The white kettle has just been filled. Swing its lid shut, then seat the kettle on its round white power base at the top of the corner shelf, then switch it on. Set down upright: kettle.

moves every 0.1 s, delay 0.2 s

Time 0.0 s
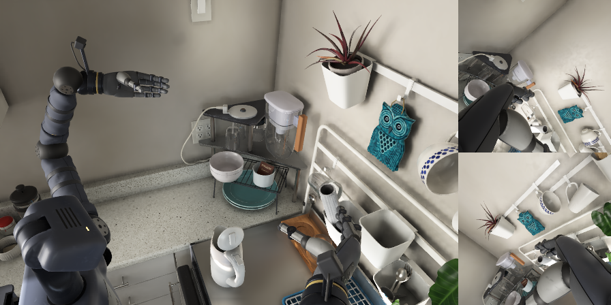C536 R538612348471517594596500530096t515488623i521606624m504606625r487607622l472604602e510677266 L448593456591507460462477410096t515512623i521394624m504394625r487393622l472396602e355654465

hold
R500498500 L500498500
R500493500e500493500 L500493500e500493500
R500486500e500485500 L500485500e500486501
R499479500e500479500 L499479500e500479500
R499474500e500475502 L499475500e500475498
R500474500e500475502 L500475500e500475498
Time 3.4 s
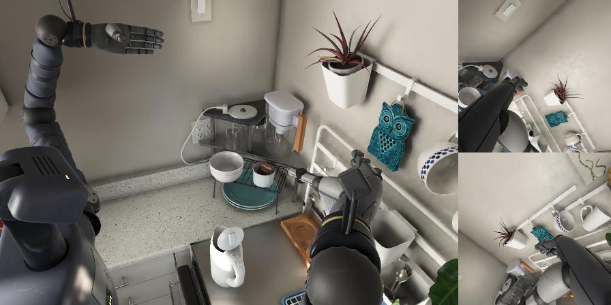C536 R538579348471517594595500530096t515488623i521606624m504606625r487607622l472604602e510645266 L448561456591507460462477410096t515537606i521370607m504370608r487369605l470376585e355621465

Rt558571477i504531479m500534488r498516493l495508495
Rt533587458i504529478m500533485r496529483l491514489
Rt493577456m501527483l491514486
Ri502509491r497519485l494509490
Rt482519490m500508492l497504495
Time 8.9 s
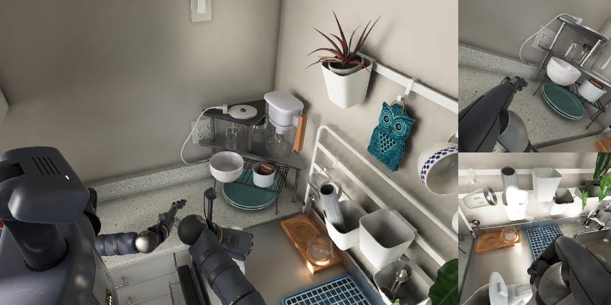C536 R508691400508585553598504478000t521544581i517548625m506543574r490540566l478539560e515657310 L466732454586542529529506404096t515537606i521370607m504370608r487369605l470376585e352723421

L515496459498515491500e497498499
L515494468498512492500
L512494479499509494500
L507496490
hold
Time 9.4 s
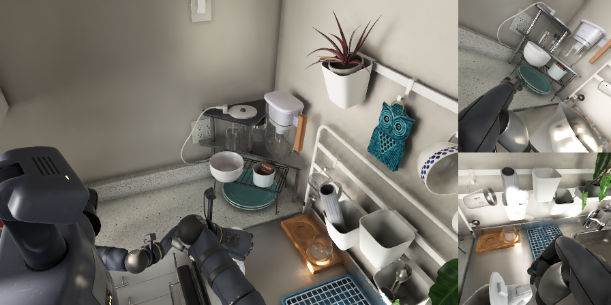C536 R508691401508585553598504478000t521544581i517548625m506543574r490540566l478539560e515657310 L473730432596527505505500400096t515537606i521370607m504370608r487369605l470376585e351722419

hold
hold
hold
R497506505
R494513511e497495514
R491518518e495492520
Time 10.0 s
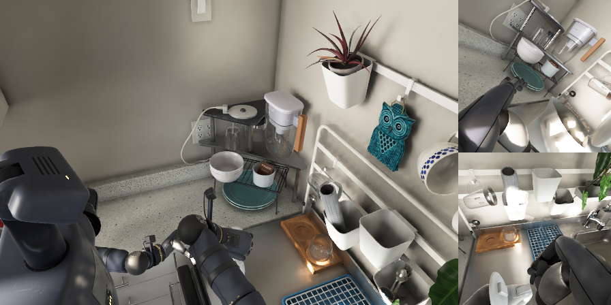C536 R508692401508585553598504478000t521544581i517548625m506543574r490540566l478539560e515657311 L474729430597526502502500400096t515537606i521370607m504370608r487369605l470376585e351722419

R489519523
R488515526
R487510527
R487508526
R487509526
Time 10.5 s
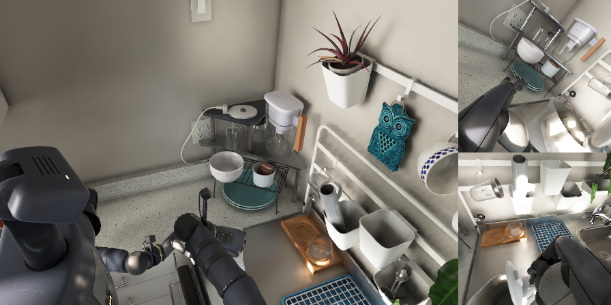C536 R503700412508585553598504478000t521544581i517548625m506543574r490540566l478539560e512657324 L474729430597526502502500400096t515537606i521370607m504370608r487369605l470376585e351722419

R488512526e487513526
R488516525500500500500e487518523
R489519523
R491520520
R494518512
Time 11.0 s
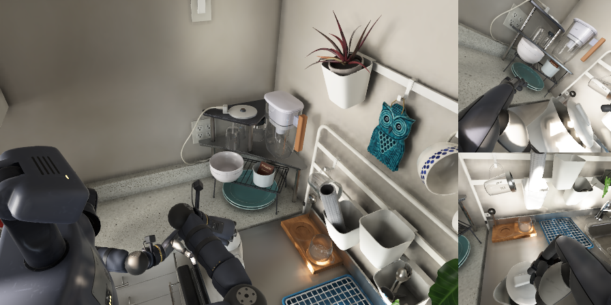C536 R496707426508585552598505478000t521544581i517548625m506543574r490540566l478539560e505664338 L474729430597526502502500400096t515537606i521370607m504370608r487369605l470376585e351723419

R497516505
R499515501e497512501
R500513500e497515500
R499512500e498512499
R499513500i500502501
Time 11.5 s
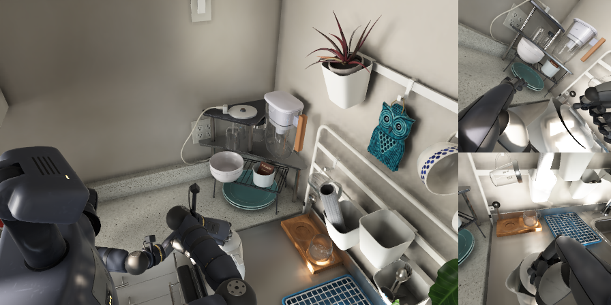C536 R494715431508584553597504478000t521544581i517546624m506543574r490540566l478539560e502669341 L474729430597526502502500400096t515537606i521370607m504370608r487369605l470376585e351722419

Ri499504501
Ri499505502
Ri499504501
hold
R498509500i499505502 L502501501
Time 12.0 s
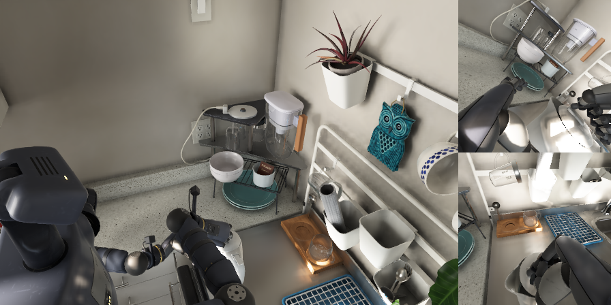C536 R494716431509584554597504478000t521544580i518544623m506543574r490540566l478539560e502670341 L474729430597526502502500400096t515537606i521370607m504370608r487369605l470376585e351722419

R498503500i498509503 L508504500
R499495499 L516508500
R502484493 L526513499500499500500
R508474485i499502501 L531516497500498500500e532519492
R513472471i500497499 L529513496
R518475459i501496499e522479463 L523509498
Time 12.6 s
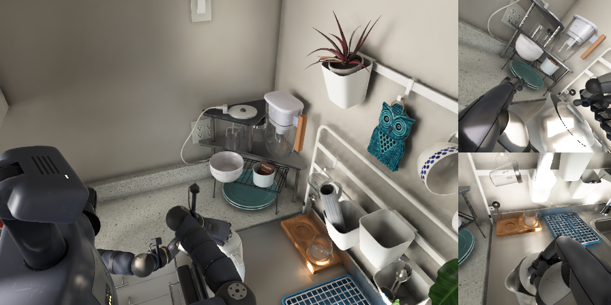C536 R494712430508585553598504478000t521544580i516552626m506543574r490540566l478539560e504667338 L482733430597526504504500400096t515537606i521370607m504370608r487369605l470376585e361729416

R519477454e522473457 L518507499
R519477453 L515506500
R519477454 L512504501
R520478454 L508502501
R520478453 L504502500
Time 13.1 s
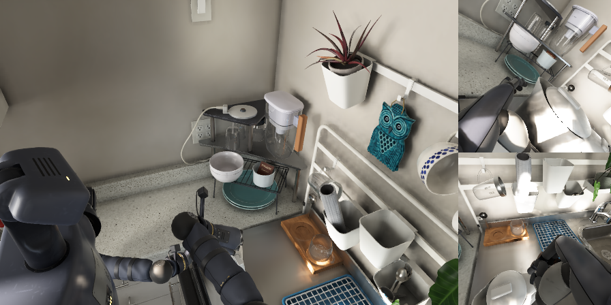C536 R504698407508585553598504478000t521544580i517548625m506543574r490540566l478539560e514656315 L494738429597526504504500400096t515537606i521370607m504370608r487369605l470376585e371733415

R520478453
R520478454 Lt500499500
R519479456
R516483464
R511488475 L500500501
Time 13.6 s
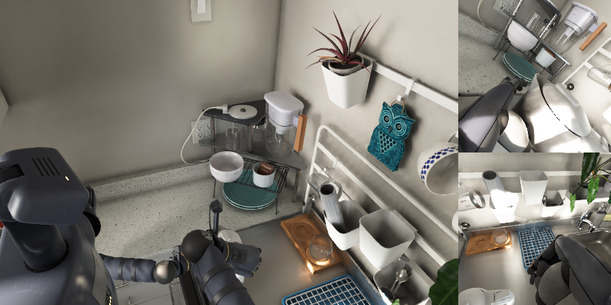C536 R514686382508584553598504478000t521544580i517548625m506543574r490540566l478539560e515649285 L495738429597526504504500400096t515537606i521370607m504370608r487369605l470376585e372734415

R506494488 Lt500499501
R502498497
hold
hold
Li500505504m500504504r500505504l501504505
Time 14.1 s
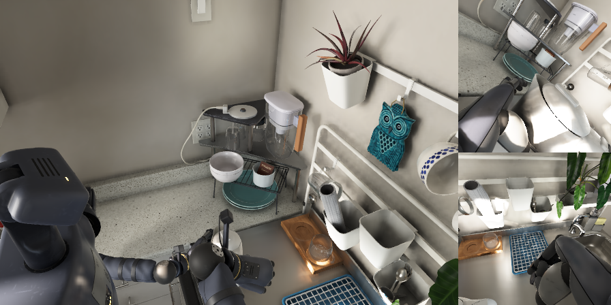C536 R518682372508585553598504478000t521544580i517548625m506543574r490540566l478539560e514648276 L495738429596526504504500400096t515537606i521370607m504370608r487369605l470376585e372734415

Li500506505m500505505r500506505l502505506
Lm500505504l502505505
Li500505504m500506504r500505504l501505505
Li500505504m500506504r500505504l500504504
Li500505504m500505504r500505504l500504504
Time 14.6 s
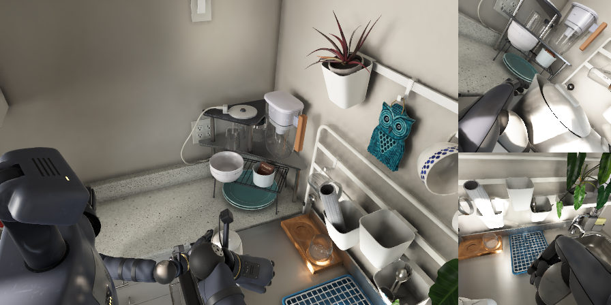C536 R518682372508585553598504478000t521544580i517548625m506543574r490540566l478539560e514648276 L495738429596526504504500400096t515537606i521376612m504375613r487375609l472382591e372734414

Li500505504m500504504r500505504l500505504
Li500505503m500505503r500505504l500505504
Li500506503m500505503r500505504l500505504
Li500505503m500506503r500506504l500505503
Lm500504503r500507504l500504503
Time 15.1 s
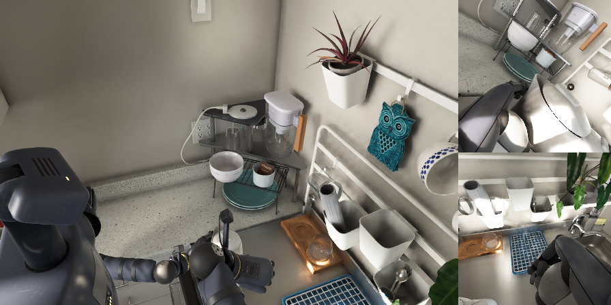C536 R518682372508585553598504478000t521544580i517548625m506543574r490540566l478539560e514648276 L495738429596526504504500400096t515537606i521384618m504383619r487383616l472389598e372734414

Li500503502m500504503r500507503l500506504
Li500504503m500504503r500507502l500504503
Li500504503m500505503r500506501l501504502
Li500506503m500506502l501503502
Lt500499501i500507503m500506501r500506501l500501501
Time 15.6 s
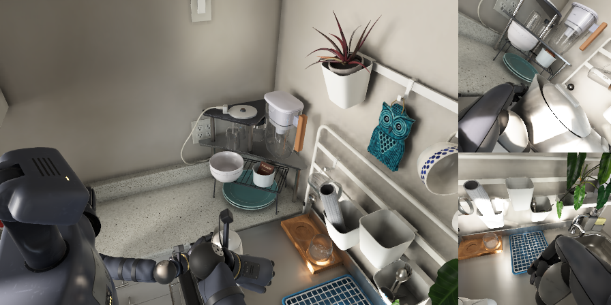C536 R518682372508585553598504478000t521544580i517548625m506543574r490540566l478539560e514648276 L495738429596526504504500400096t515537605i521389622m504390624r488394621l472397603e372734414

Li500502501m500505500r500506500l500499500
Lm500505500r500505500l500501501
Lm500505500r499500500l500504502
Lm500505500l500503502
Lt500494504i500506502m500502500r500502501
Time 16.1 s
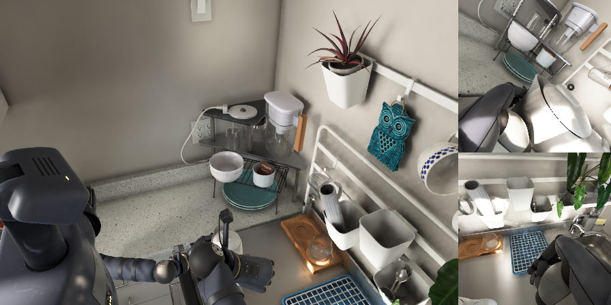C536 R518682372508585553598504478000t521544580i517548625m506543574r490540566l478539560e514648276 L495738430597526504504500400096t515537605i521392623m504399625r487400621l472401605e372734415

Lt501484511i500515505m500506501r501504501
Lt501473516i500522505m500511501r501505501
Lt500471513i499522504m500513500r500506501
Lt499476508i499525503m500520498r500507501l500501501
Lt499470508i499527501m500521498l500506503
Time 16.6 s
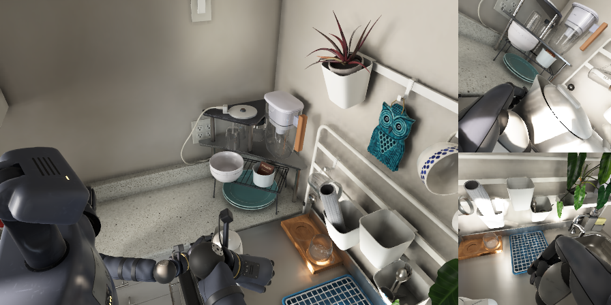C536 R518682372508585553598504478000t521544580i517548625m506543574r490540566l478539560e514648276 L495738429597526504504500400096t517525617i521399625m504401626r488401622l472402606e372734415

Lt497471508r500508501
hold
R500500501 L500500501499499500500t494473506i500526502m501522499
Lt493474506m501523499r501509501
L500499502t492476505i500527502
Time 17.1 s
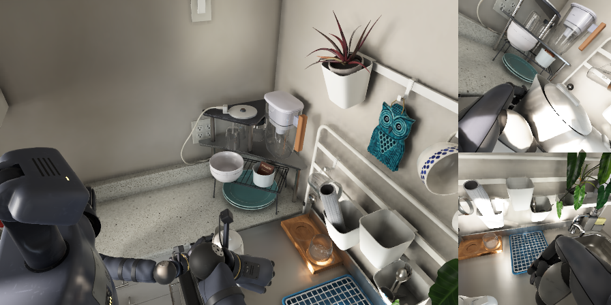C536 R518682372508585553598504478000t521544580i517548625m506543574r490540566l478539560e514648276 L495738429597526504504501400096t518523619i520399625m504400625r487401622l472407608e372734414

L500496502
L500492502
L501485501
L501478502e504498505
L504467510m502526499r501512502l501503501e509498513
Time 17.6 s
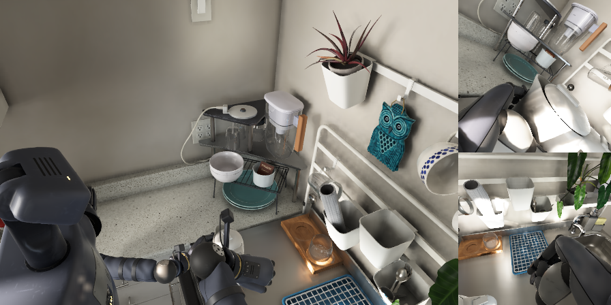C536 R518682373508585553598505478000t521544580i517548625m506543574r490540566l478539560e514648276 L496736430596526505505501400096t514522619i520399624m503398625r487399622l472405607e372734414

L508458518499501498500e515500520
L510452523499502498500e519500524
L510452524500502498500t500477505l500503501e521498527
L509453524500502498500e522495529
L508454524499502498500e523493531
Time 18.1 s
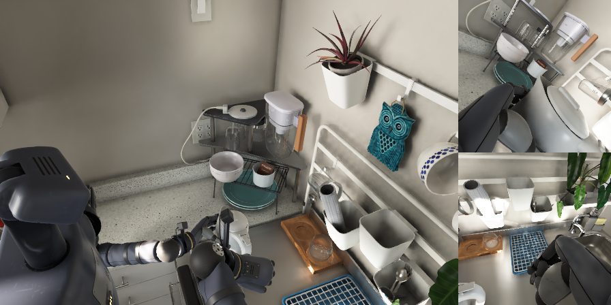C536 R518682373508585553598505478000t521544580i517548625m506543574r490540566l478539560e514648276 L500715439597525503503500400096t512521619i521398624m503398625r487398622l472404607e381733425

L508453525499503497500t501477505r501512502l499506502e522490533
L507454527500503497500e521487535
L506457530500503498500e519484536
L506459532500503498500e516481536
L505461535500503498500e511477535
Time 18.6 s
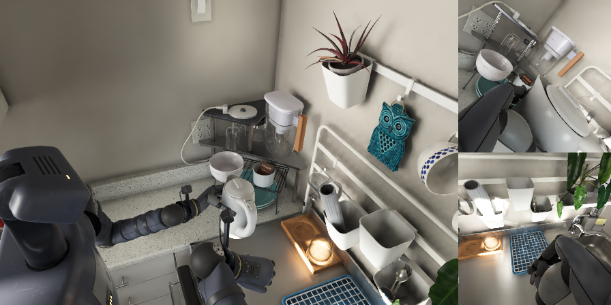C536 R518682372508585553598505478000t521544580i517548625m506543574r490540566l478539560e514648276 L505692454597522497497500400096t515521620i521398624m503398625r487398622l471406607e392727443

L504463537499503498500e507475533
L503466540499502498500e503475530
L503470542500502498500e500475528
L502474545500502498500e497475525
L501477546e496476522
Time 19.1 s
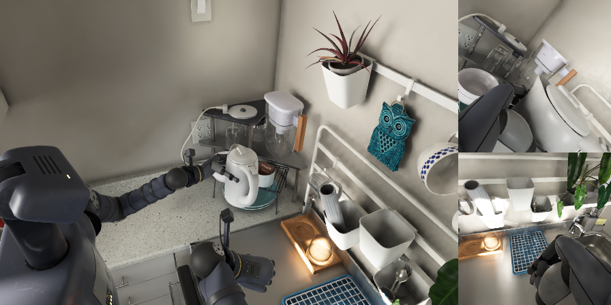C536 R518682373508585553598505478000t521544580i517548625m506543574r490540566l478539560e514648276 L509675474598520492491500400096t515521620i521398624m503398625r487398622l471406607e396714461

L501480548499501498500
L501484547
L500488538
L499492527500500499500
L499495513
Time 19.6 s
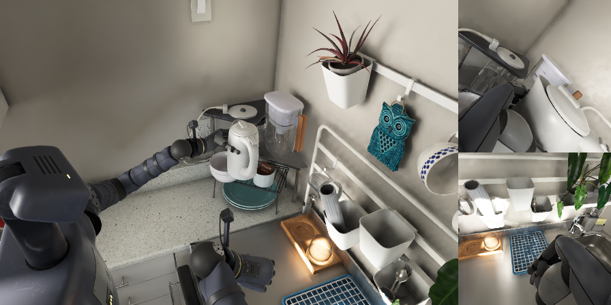C536 R518682373508585552598504478000t521544580i517548625m506543574r490540566l478539560e514648276 L511666499598519489489500401096t515521620i521398624m503398625r487398622l471405607e394702470

hold
hold
hold
hold
L498497498
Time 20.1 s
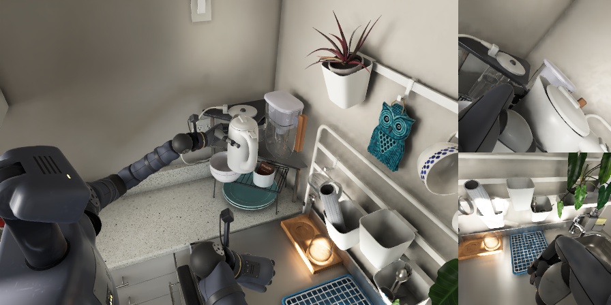C536 R518682373508585553598505478000t521544580i517548625m506543574r490540566l478539560e514648276 L511665503598518489489500401096t515521620i520398624m503398625r487398622l471405607e394701471

L498496497499500499500
hold
hold
hold
hold
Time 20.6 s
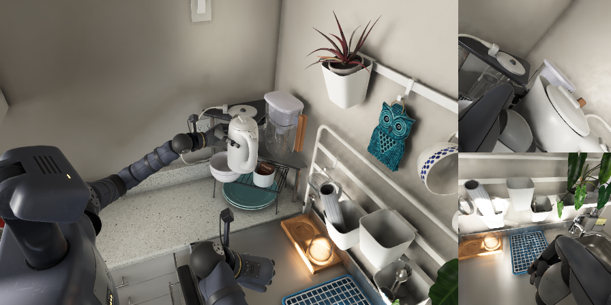C536 R518682373508585552598505478000t521544580i517548625m506543574r490540566l478539560e514648276 L511665502598518489489500401096t515521620i521398624m503398625r487398622l471405607e394701471

L498487503499498499500e503494504
L497475508499495499500t498476505i500529503m502526499l501505502e509489508
L497460513500492499500e518484510
L497453517500489500500e525480511
L497448519499489499500e528476511
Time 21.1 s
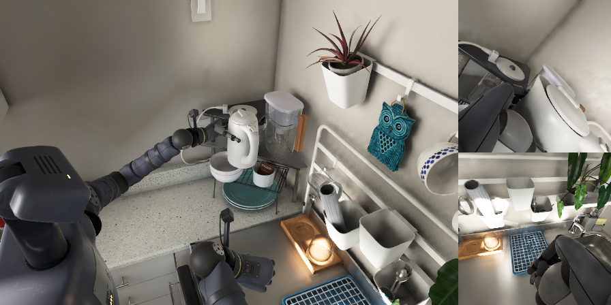C536 R518682373508585552598504478000t521544580i517548625m506543574r490540566l478539560e514648276 L510657506598518496496500400096t514521619i521398624m503398626r487398622l472405607e398697474

L497450521499489499500
L498455525500491499500r501511502l500503501
L498464530500493499500
L499475537500495499500
L500484542500497498500l500506502
